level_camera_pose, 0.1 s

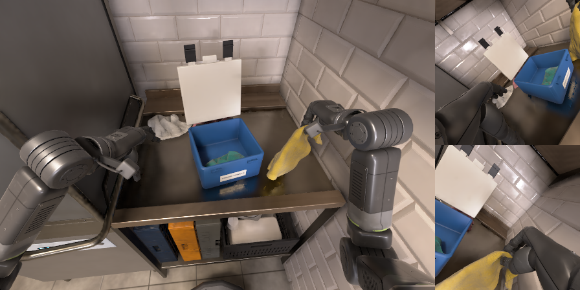R 266 367 429, -1 92 38, -7 -38 92, 1, tips 15 37 125, 21 54 127, 4 52 126, -13 48 122, -27 49 110. L -192 391 334, 8 96 25, -27 26 -93, 96, tips 15 12 123, 21 -106 124, 4 -106 125, -13 -107 122, -28 -104 102. Base. Head -6 46. Camera 1476, 0 72 70, 100 0 0
R566592357499592538493462592001t500500500i500500500m500500500r500500500l500500500 L452598334508596525473526407096t500500500i500500500m500500500r500500500l500500500 B500500500 E500500

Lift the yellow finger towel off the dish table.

R565587357496591541491458590000t505540479i498475488m501489494r501498499
